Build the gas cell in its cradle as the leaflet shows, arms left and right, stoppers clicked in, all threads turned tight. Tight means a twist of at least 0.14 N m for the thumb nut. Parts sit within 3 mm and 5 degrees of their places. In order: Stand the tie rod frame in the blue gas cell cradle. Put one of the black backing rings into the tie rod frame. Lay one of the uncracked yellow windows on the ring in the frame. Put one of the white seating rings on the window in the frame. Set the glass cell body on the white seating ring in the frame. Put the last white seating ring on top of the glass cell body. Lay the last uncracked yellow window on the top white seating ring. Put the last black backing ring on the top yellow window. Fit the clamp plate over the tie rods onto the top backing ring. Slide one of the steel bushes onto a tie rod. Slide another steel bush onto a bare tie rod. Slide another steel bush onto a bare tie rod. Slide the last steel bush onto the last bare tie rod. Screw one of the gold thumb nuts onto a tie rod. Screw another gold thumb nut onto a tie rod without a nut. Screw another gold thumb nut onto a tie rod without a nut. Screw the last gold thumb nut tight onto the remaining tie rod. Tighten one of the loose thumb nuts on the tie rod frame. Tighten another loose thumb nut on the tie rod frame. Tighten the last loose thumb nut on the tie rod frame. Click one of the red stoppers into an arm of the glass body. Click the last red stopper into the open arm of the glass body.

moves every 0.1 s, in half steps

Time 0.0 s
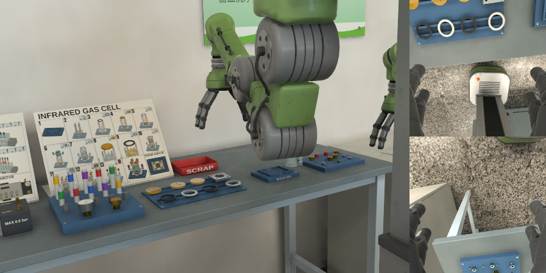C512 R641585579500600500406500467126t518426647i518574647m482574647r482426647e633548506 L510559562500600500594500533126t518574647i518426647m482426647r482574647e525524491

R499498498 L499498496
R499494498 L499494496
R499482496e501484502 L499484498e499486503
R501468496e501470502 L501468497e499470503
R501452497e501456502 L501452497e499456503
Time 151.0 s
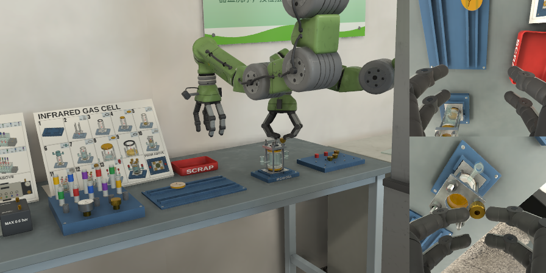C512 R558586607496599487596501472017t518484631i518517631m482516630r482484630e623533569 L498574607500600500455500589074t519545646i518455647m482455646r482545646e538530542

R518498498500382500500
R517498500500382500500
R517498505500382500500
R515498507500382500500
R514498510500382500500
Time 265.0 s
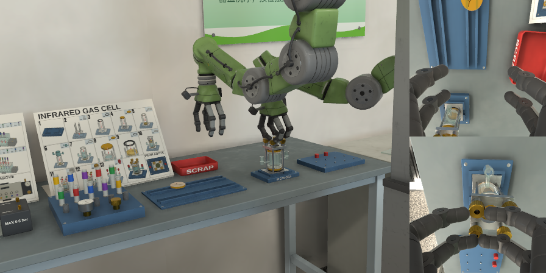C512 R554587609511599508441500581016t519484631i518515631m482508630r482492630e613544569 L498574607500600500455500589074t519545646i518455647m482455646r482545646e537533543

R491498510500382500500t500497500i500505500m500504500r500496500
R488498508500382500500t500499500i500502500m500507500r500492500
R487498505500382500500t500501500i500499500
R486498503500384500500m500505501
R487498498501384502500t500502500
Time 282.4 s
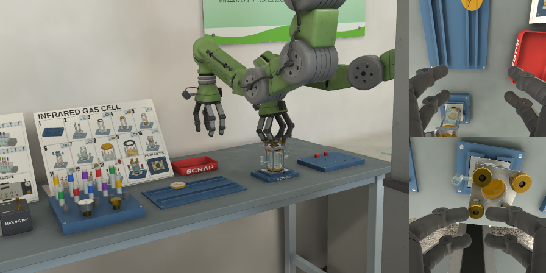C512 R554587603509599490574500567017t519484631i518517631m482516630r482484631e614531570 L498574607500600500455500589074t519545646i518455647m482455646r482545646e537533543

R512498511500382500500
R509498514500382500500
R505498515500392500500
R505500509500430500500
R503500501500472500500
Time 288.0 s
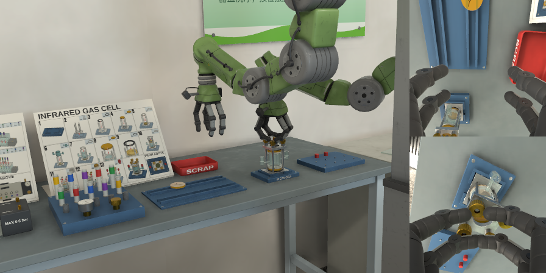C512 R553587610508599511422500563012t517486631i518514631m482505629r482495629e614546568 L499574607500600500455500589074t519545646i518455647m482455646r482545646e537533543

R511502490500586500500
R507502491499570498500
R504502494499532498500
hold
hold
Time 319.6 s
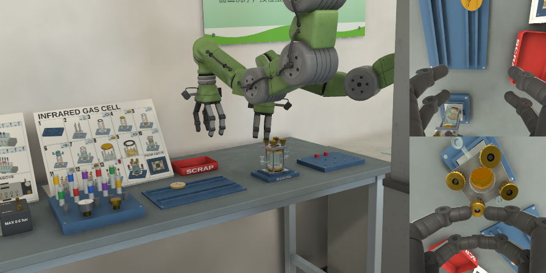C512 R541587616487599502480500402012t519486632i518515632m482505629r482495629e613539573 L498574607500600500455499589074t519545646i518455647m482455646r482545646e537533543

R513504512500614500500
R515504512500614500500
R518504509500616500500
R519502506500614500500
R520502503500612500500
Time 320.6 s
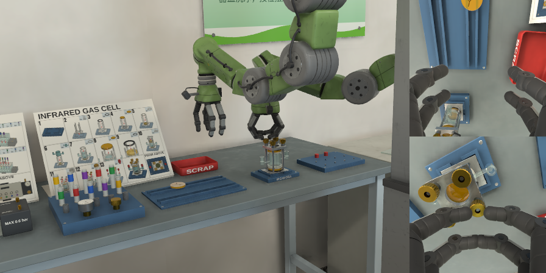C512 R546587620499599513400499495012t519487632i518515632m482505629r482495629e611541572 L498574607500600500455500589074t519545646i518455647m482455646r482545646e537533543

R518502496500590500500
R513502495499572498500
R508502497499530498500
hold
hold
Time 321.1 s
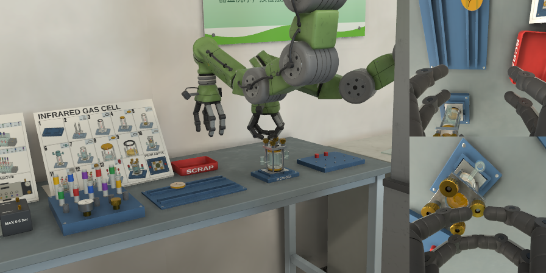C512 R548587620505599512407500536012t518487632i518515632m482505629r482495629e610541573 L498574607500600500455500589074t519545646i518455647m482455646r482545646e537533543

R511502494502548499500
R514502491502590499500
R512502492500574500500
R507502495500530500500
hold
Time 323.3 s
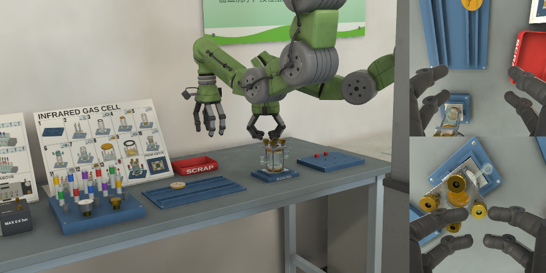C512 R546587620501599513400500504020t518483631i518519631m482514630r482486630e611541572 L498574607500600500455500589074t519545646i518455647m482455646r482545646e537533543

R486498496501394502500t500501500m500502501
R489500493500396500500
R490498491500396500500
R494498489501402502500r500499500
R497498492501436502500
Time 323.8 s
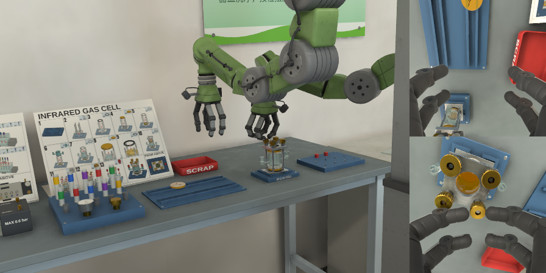C512 R543587618490599508437500422017t518483631i518516631m482516631r482484630e613541572 L498574607500600500455500589074t519545646i518455647m482455646r482545646e537533543

hold
R501500497500496500500
R503500497
Rt500503500i500497500m500497500r500502500
R502498499500502500500t500505500i500495500m500495500r500505500
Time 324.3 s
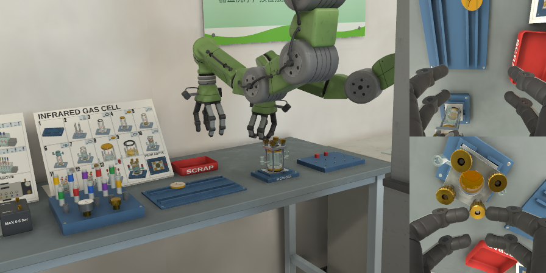C512 R542587618488599507446500416016t518484631i518516631m482516631r482484630e613541572 L498574607500600500455500589074t519545646i518455647m482455646r482545646e537533543

Rt500505500i500495500m500495500
R502500499500504500500t500499500i500499500m500495500r500505501
R502500499500506500500t500499499i500499499m500495500r500505500
R503500501500510500500m500495500r500505500
R503500501500514500500m500495500r500505500
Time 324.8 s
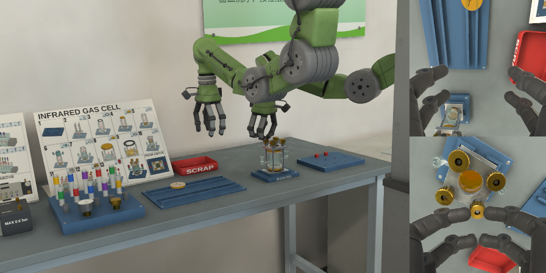C512 R542587618489599507442500418013t518485631i518514631m482508631r482491631e613541572 L498574607500600500455500589074t519545646i518455647m482455646r482545646e537533543

R503498501500514500500t500501500i500498499m500499500r500501500
R504498501500512500500t500508496i500487493m500490493r500510493
R504498501501510502500t500507496i500489494m500492493r500508493
R504500501501510502500t500508496i500487493m500490494r500510494
R504500501500510500500t500509496i500486493
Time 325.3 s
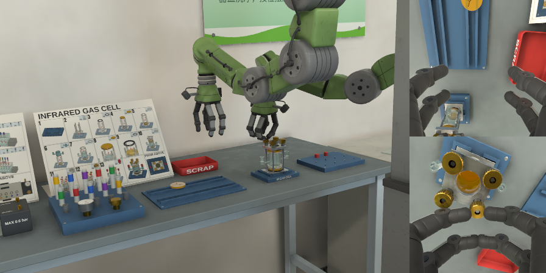C512 R542587618489599509434499425012t518486631i518514631m482506629r482494629e613541572 L498574607500600500455500589074t519545646i518455647m482455646r482545646e537533543

R504500501500512500500t500509495i500485492m500489494r500510494
R503500501500512500500i500484491m500489493r500511493
R503500501500510500500t500510494i500483490m500488492r500512492
R503500501500510500500
R504500501500512500500t501511493i500481489m500487491r500513491
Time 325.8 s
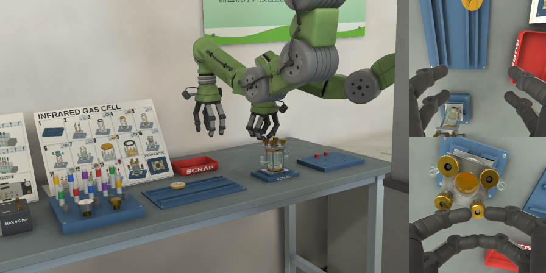C512 R543587619491599509427500431012t518486631i518515631m482506630r482494629e613541572 L499574607500600500455500589074t519545646i518455647m482455646r482545646e537533543

R504500499500512500500
R504500499500510500500t501512492i500480488m500485490r500515490
hold
R502500499501504502500t499513492i500479487m500484489r500516489
Rt499514491i500478486m500483488r500517488
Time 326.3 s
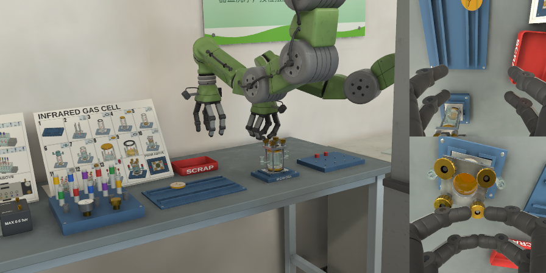C512 R543587619491599510423500436013t519486631i518515631m482506630r482494629e613541572 L498574607500600500455500589074t519545646i518455647m482455646r482545646e537533543

hold
Rt500515490i500477485m500483488r500517488
R505500502500526500500i500476484m500482487r500518487
R510500505500574500500t500516489i500475484m500481486r500519487
R513500506500584500500
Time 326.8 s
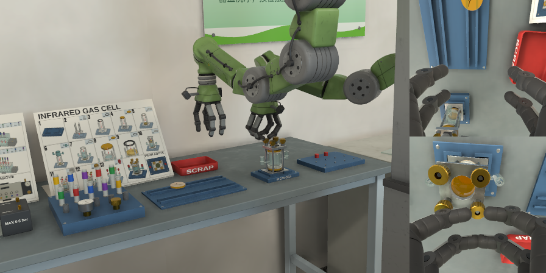C512 R544587619493599512410499456012t518486631i518514631m482505629r482495629e612541572 L498574607500600500455500589074t519545646i518455647m482455646r482545646e537533543

R510500503500550500500t501517488i500474483m500480485r500520486
Ri500474482m500479484r500520484
Rt501518487m500479483r500521484
Rt501519486i500473480m500478482r500522483
R506500498500520500500
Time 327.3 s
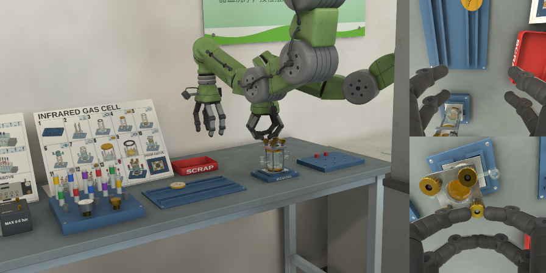C512 R545587620496599513403500476012t518486631i518514631m482505629r482495629e611541572 L498574607500600500455500589074t519545646i518455647m482455646r482545646e537533543

R510500499500554500500t500519485i500471479m500477481r500523482
R512500498500562500500
R508500499500538500500
hold
Rt502521484i500471478m500476480r500523481
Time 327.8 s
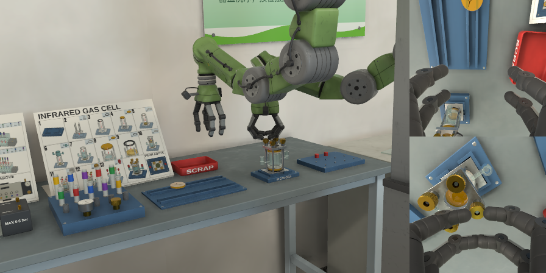C512 R546587619501599513400500508013t517486632i518514631m482505629r482495629e610541572 L498574607500600500455499589074t519545646i518455647m482455646r482545646e537533543

hold
R506500500502512499500
R508500497502536499500
R508500499500540500500
R506500500500524500500
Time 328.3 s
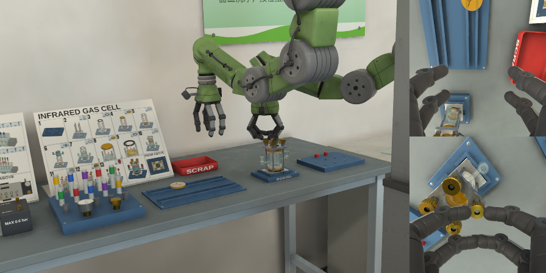C512 R547587619504599513403500525012t520486631i518514631m482505629r482495629e610541572 L498574607500600500455500589074t519545646i518455647m482455646r482545646e537533543

hold
R504500501
hold
R508500499501528502500
R513500495501574502500
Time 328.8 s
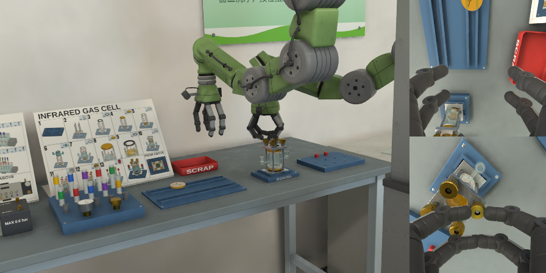C512 R548587619505599512409500541012t520486631i518514631m482505629r482495629e610541572 L498574607500600500455500589074t519545646i518455647m482455646r482545646e537533543

R515500495500584500500
R509500495500550500500
hold
hold
hold
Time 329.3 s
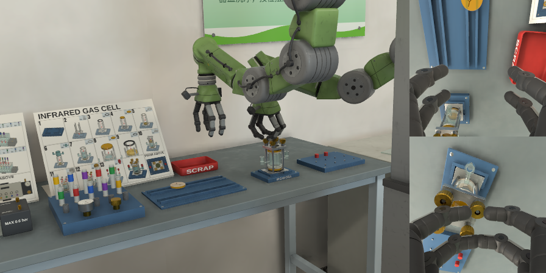C512 R549587618509599510426500567012t520486631i518515631m482505629r482495629e608541573 L498574607500600500455500589074t519545646i518455647m482455646r482545646e537533543

R509500495500550500500
R511500490500592500500
R510500492500576500500
R507500495500532500500
Rt498520485i501471479
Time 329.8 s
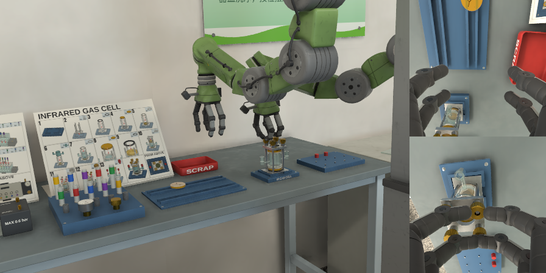C512 R550587617512599506462500592012t520486631i518514631m482505629r482495629e607540574 L498574607500600500455500589074t519545646i518455647m482455646r482545646e537533543

hold
R506500500500506500500i501471479
R506500498500524500500i501471479
R505500496500540500500
R505500496499532498500
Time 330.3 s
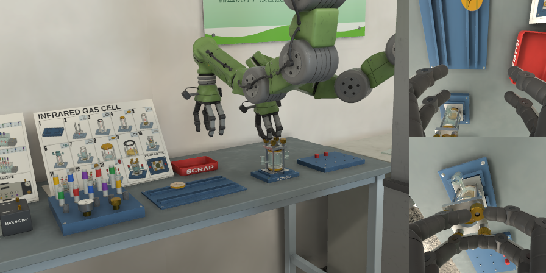C512 R550587616513599503480500598013t516486632i518514631m482505629r482495629e607540575 L498574607500600500455500589074t519545646i518455647m482455646r482545646e537533543

hold
hold
hold
Rt502512492i500483491m500486491r500513491
R508500499t500499500i500499500m500499500r500501500
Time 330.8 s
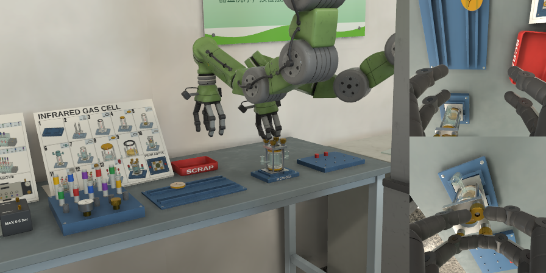C512 R550587616514599503482500598013t516486632i518514632m482505629r482495629e606540575 L498574607500600500455500589074t519545646i518455647m482455646r482545646e538533543

Ri500501500m500501500r500499500
R506500498t500498500i500502500m500501500r500499500
R506494498t500497500i500503500m500501499r500499499
R504486499501494502500t501494500i500505500m500507500r500493500
R506484498501470502500t501492499i500507499m500514500r500487500
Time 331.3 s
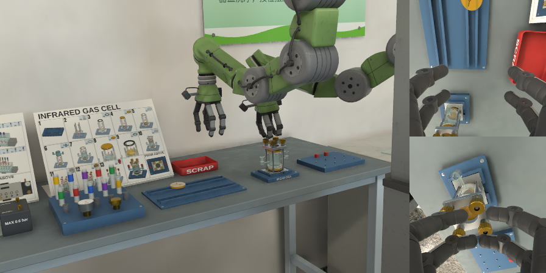C512 R550586616513599503479500598021t516481632i518518631m482510630r482490629e607540575 L499574607500600500455500589074t519545646i518455647m482455646r482545646e538533543

R507490495500440500500t501495499i500505499m500513501r500487501
R509494495500414500500t501499499
R510498492500400500500
R512498492500394500500t501501500
R514498493500394500500
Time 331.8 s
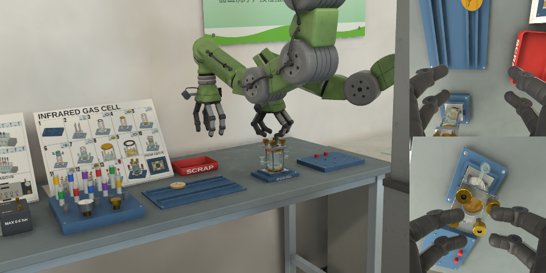C512 R552585615507599512414500552028t518478631i518522630m482521630r482479630e612542570 L498574607500600500455500589074t519545646i518455647m482455646r482545646e537533543

R513498495500394500500
R513500495500394500500
R513500495500394500500
R513500495500394500500
R511498496500392500500
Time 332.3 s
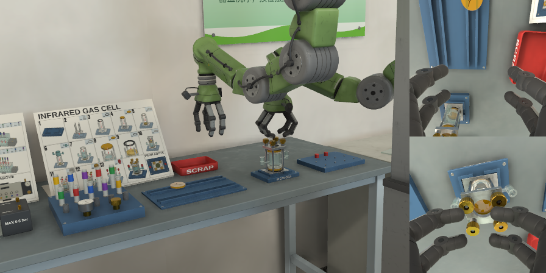C512 R555585614494599512408500460028t518478631i518522630m482521630r482479630e620544567 L498574607500600500455500589074t519545646i518455647m482455646r482545646e537533543

R511498496502392499500
R511498496502394499500
R513500495500394500500
R511500496500394500500
R511500496500394500500
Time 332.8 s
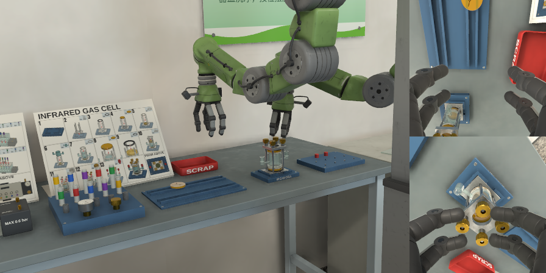C512 R557585613487599503479500402028t518478631i518522630m482521630r482479630e625544567 L499574607500600500455500589074t519545646i518455647m482455646r482545646e537533543

R511498496500394500500
R512498498500392500500
R509498497500392500500
R509498495500392500500
R509498495500394500500
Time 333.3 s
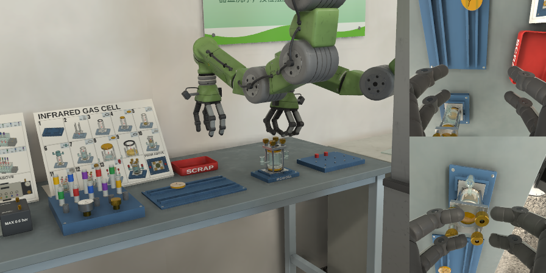C512 R559585612490599490568500427028t518478631i518522630m482521630r482479630e624539569 L499574607500600500455500589074t519545646i518455647m482455646r482545646e537533543

R509500495500394500500
R509498497500394500500
R509498495500392500500
R509498495501392502500
R511498494500394500500
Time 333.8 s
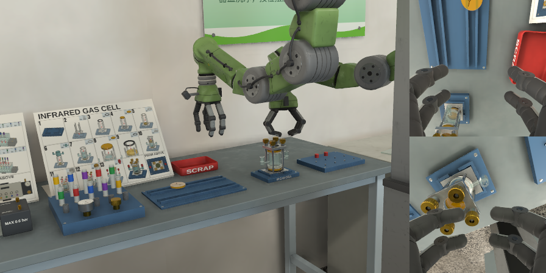C512 R561585611502599486599500514028t518478631i518522630m482521630r482479630e621531572 L498574607500600500455500589074t519545646i518455647m482455646r482545646e537533543

R511498494500394500500
R508498493500394500500
R508500493501392502500
R511498494501396502500
R511498494500408500500
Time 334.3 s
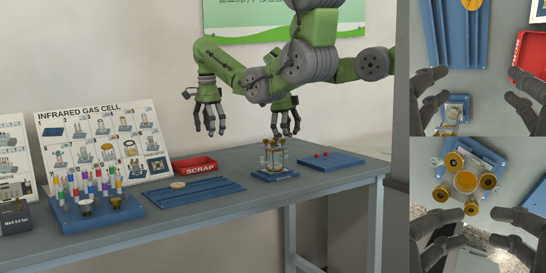C512 R564585610512599494548500588028t518478631i518522630m482521630r482479630e620525570 L498574607500600500455500589074t519545646i518455647m482455646r482545646e537533543

R509498495500426500500
R505500496500456500500
hold
hold
hold
R501504497t500503500i500498500m500497500r500502500
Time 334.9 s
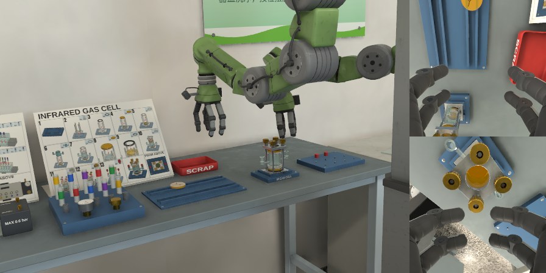C512 R564585610513599497523500597028t518478631i518522630m482521630r482479630e620524568 L498574607500600500455500589074t519545646i518455647m482455646r482545646e537533543

R501510496499500498500t500506500i500495500m500495500r500505500
R501510496
R501508497i500495500m500495500r500505500
Rt500502500i500495500m500495500r500505500
Rt500502500i500495500m500495500r500505500
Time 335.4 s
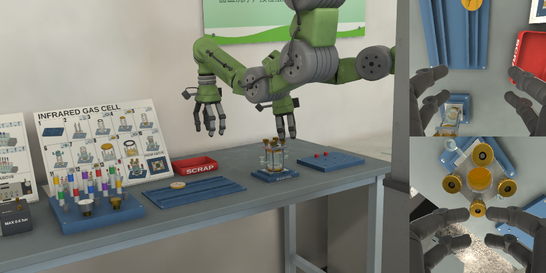C512 R564587609514599497523500597016t518484631i518516630m482515631r482485630e620524568 L498574607500600500455500589074t519545646i518455647m482455646r482545646e537533543

Rt500503500i500495500m500495500r500505500
Rt500504500i500501500m500495500r500505500
Rt500499500i500501500m500495500r500505500
R502500499m500495500r500505500
Rm500495500r500505500
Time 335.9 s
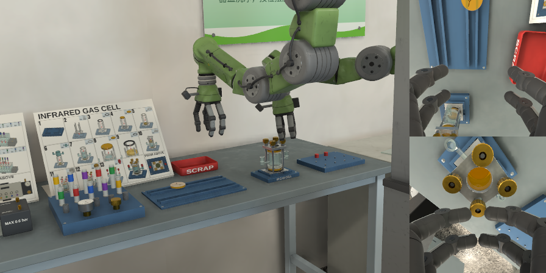C512 R564587609514599497523500597014t518485631i518515631m482507631r482492630e620525568 L498574607500600500455500589074t519545646i518455647m482455646r482545646e537533543

Rt500504498i500494497m500496497r500504498
R504500499500502500500t500502500i500499500m500499500r500501500
R502500493500534500500t500503500i500495500m500498500r500503500
R498500488500580500500t501508496i500490495m500490494r500510494
R493500486500612500500t501514491i500480487m500480485r500520485
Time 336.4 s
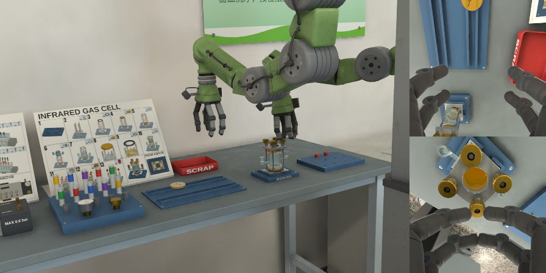C512 R563587608513599493547500588012t518486631i518514631m482506631r482494631e620526569 L498574607500600500455500589074t519545646i518455647m482455646r482545646e537533543

R491502486500620500500t500520485i500473478m500473476r500526477
R488502491500622500500m500474478
R487500494500622500500i500471478m500474479r500526479
R486500496500622500500t501520486
R485500499500622500500
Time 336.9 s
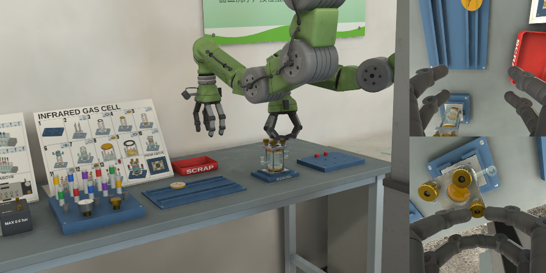C512 R559587606500599486600500500012t517486631i518515631m482505630r482495630e621534569 L498574607500600500455500589074t519545646i518455647m482455646r482545646e537533543

R486500503500622500500
R490502508500622500500
R491502512500622500500
R494502513500622500500
R496502514500622500500
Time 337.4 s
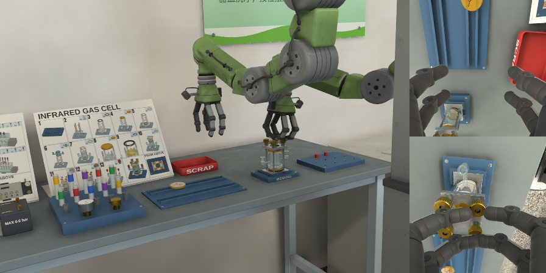C512 R555587608488599494546500411012t518487631i518514632m482505630r482495630e624542568 L498574607500600500455500589074t519545646i518455647m482455646r482545646e537533543

R501502515500622500500
R505502515500622500500
R509502514500620500500
R507502508500588500500
R505502502500540500500
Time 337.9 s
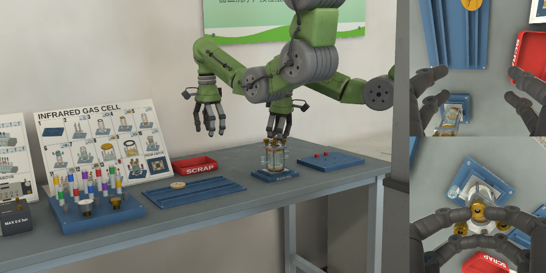C512 R555587613488599507450500413012t518487631i518514632m482505630r482495630e624546566 L498574607500600500455500589074t519545646i518455647m482455646r482545646e537533543

R504502499500510500500
hold
hold
R507502502500548500500
R513502506500590500500
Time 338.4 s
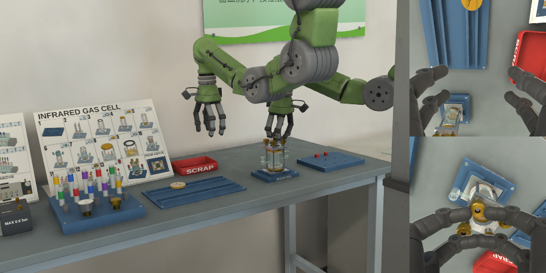C512 R556587614489599509437500422012t518487631i518514632m482505630r482495630e624546566 L498574607500600500455500589074t519545646i518455647m482455646r482545646e537533543

R512502504500574500500
hold
R503502497500506500500
hold
hold
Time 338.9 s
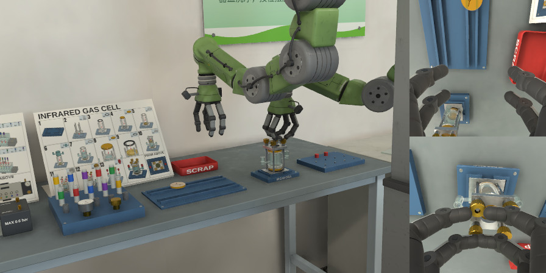C512 R557587615492599512415500447012t518487631i518514632m482505630r482495630e624547566 L499574607500600500455500589074t519545646i518455647m482455646r482545646e537533543

R508502499500548500500
R513502502500590500500
R513502500500574500500
R506502498500532500500
hold
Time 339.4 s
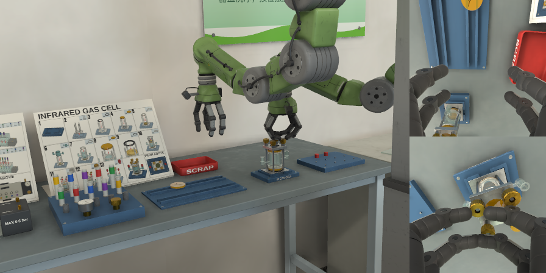C512 R559587615498599514401500488012t518487631i518514632m482505630r482495630e622547566 L498574607500600500455500589074t519545646i518455647m482455646r482545646e537533543

hold
R509502497500550500500
R515502495500590500500
R513502495500574500500
R507502495500532500500
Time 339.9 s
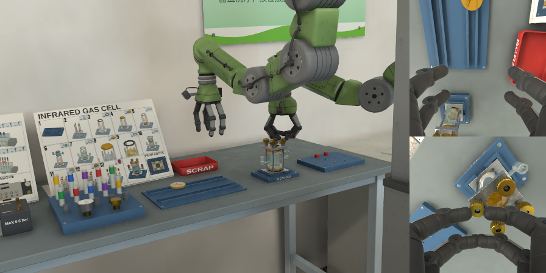C512 R561587615504599514404500529012t518487631i518514632m482505630r482495630e621547567 L499574607500600500455500589074t519545646i518455647m482455646r482545646e537533543

hold
Ri501471477m500474478
R503502497500508500500
R508502493500550500500
R514502491500588500500
